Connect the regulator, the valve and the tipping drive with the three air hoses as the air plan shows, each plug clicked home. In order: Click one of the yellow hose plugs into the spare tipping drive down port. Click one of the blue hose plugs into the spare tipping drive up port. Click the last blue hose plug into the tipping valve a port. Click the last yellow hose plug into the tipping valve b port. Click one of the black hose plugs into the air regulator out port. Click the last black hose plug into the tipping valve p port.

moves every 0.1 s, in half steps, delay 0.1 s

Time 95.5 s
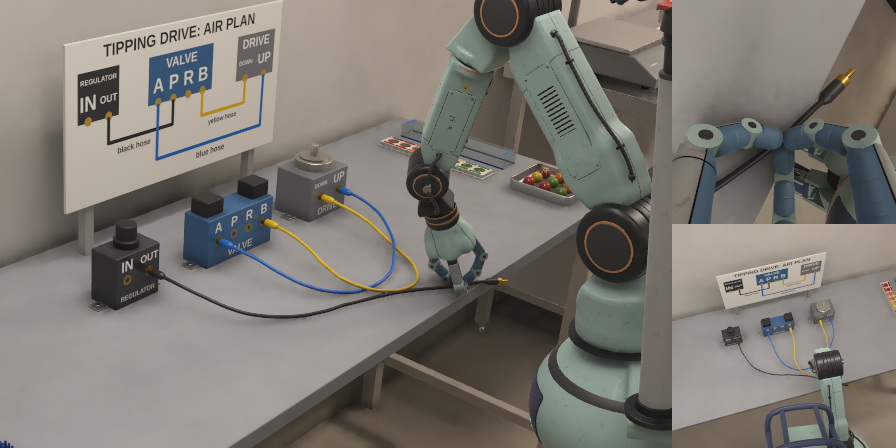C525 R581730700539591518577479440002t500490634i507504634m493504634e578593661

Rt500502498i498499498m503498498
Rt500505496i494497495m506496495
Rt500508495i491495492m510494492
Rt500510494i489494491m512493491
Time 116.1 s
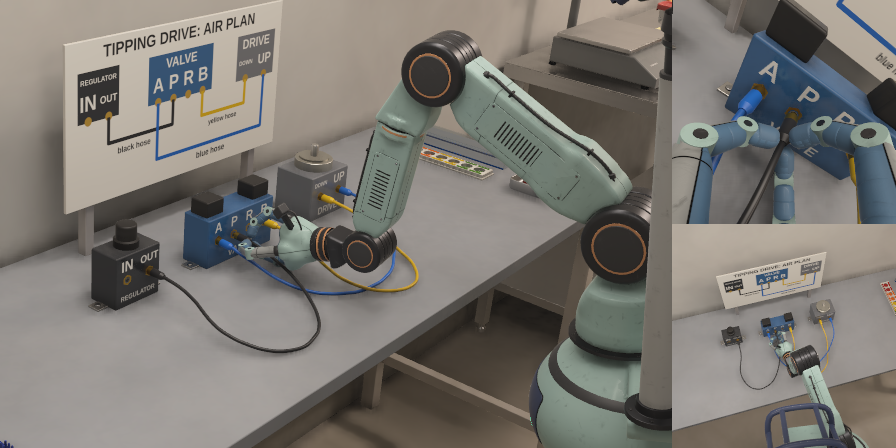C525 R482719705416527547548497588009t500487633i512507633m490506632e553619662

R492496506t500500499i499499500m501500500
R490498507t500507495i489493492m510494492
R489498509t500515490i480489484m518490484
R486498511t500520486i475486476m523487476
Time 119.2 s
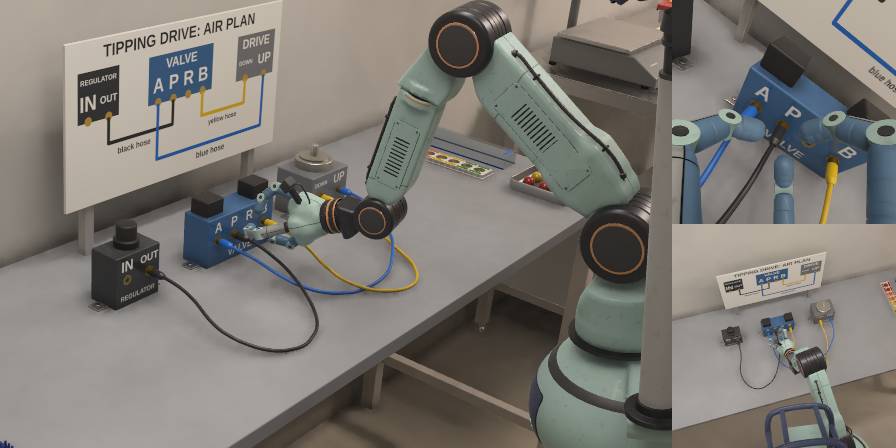C525 R486707702416536541543498590032t500475633i520511632m480512633e562605658

R545424468496496493500
R548420466494496494500t500501500
R546420464494496494500
R542426466497496494500
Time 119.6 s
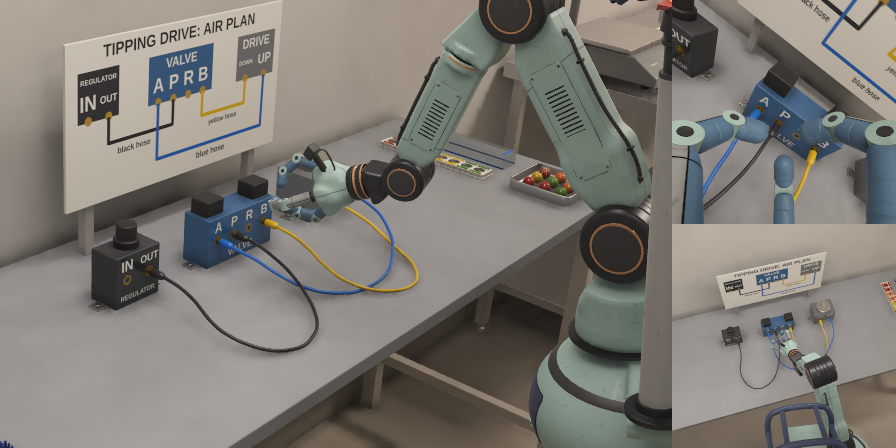C525 R495690694417541537540500592030t500477633i520511632m480511633e577589649

R539434469497496494500
R530450479
R518468487
R506486494499500499500
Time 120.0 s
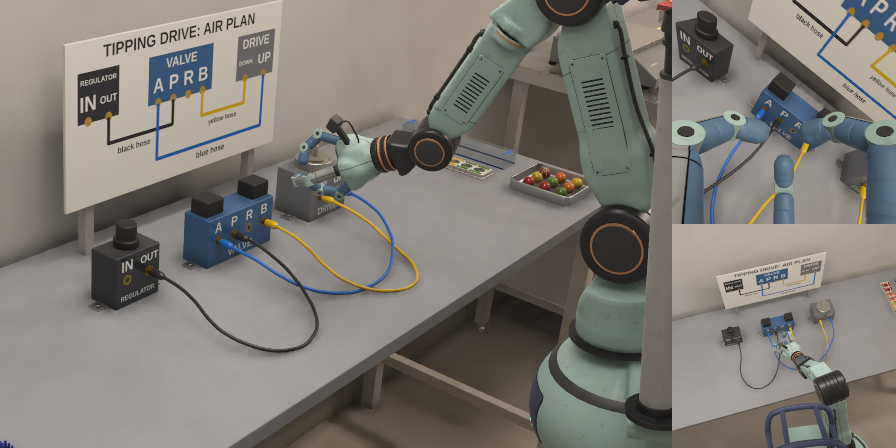C525 R503677689417544534539500592030t500477633i520511632m480511633e594578639

hold
R500500500
hold
hold
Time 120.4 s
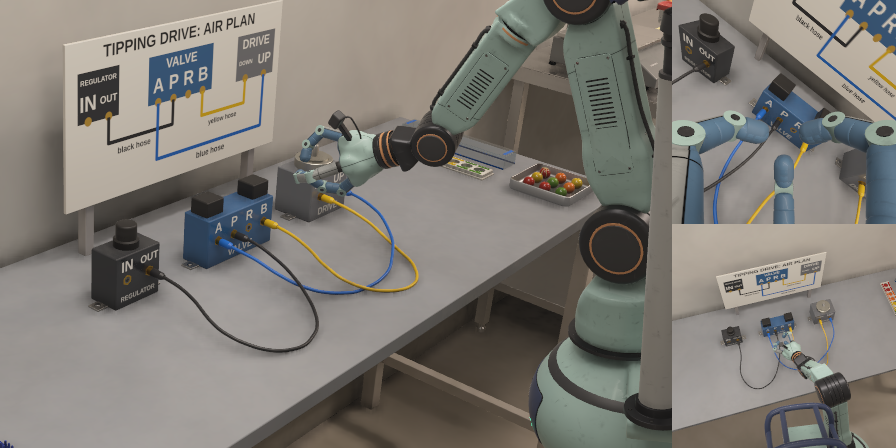C525 R504676688417545534538501592030t500477633i520511632m480511633e596577638

hold
hold
hold
hold
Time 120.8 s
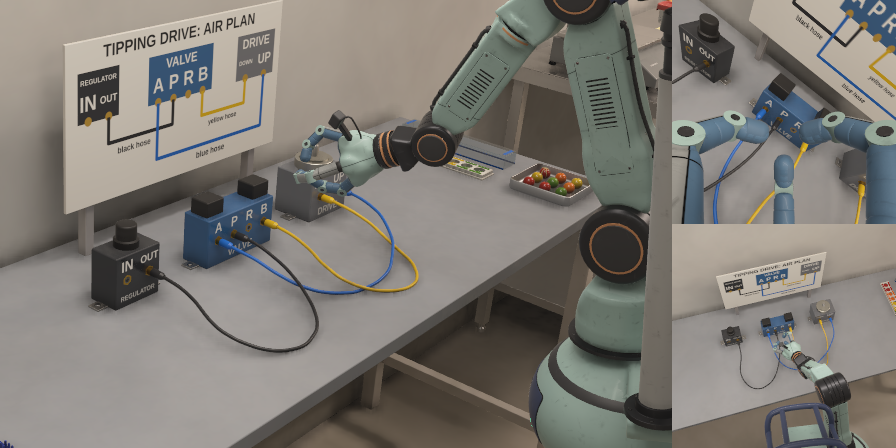C525 R504676688417545534538501592030t500477633i520511632m480511633e596577638

hold
hold
hold
hold
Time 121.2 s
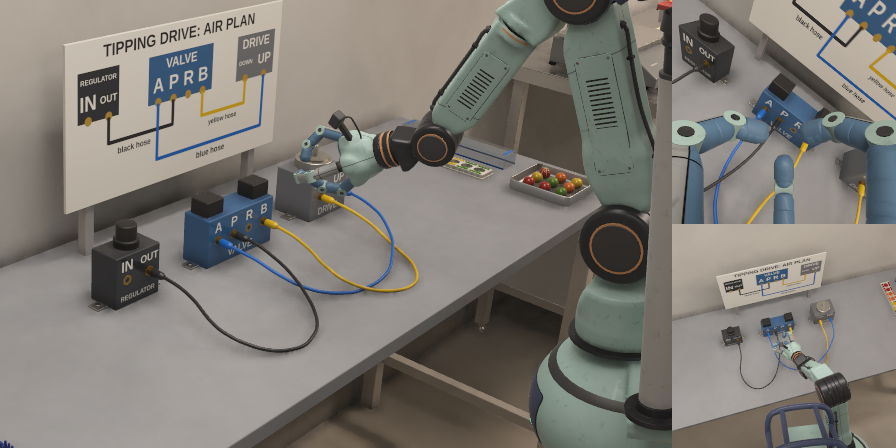C525 R504676688417545534538501592030t500477633i520511632m480511633e596577638

done
